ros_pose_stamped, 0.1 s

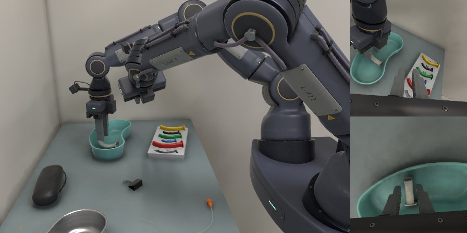R 603 -293 46, 0 0 -100, -29 -96 0, 27. L 479 -198 193, 4 -79 -62, -94 -24 25, 12. Camera 478 670 453, -10 -93 -34, -99 11 1
right_pose: {position: {x: 0.6026, y: -0.2934, z: 0.0464}, orientation: {x: -0.989, y: 0.145, z: 0.000, w: 0.000}}
right_gripper: {position: 0.0267}
left_pose: {position: {x: 0.4786, y: -0.1983, z: 0.1935}, orientation: {x: 0.742, y: -0.507, z: 0.266, w: 0.348}}
left_gripper: {position: 0.0125}

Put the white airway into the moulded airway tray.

right_pose: {position: {x: 0.6022, y: -0.2939, z: 0.0300}, orientation: {x: -0.990, y: 0.144, z: -0.001, w: 0.000}}
left_pose: {position: {x: 0.4786, y: -0.1984, z: 0.1929}, orientation: {x: 0.742, y: -0.507, z: 0.266, w: 0.348}}
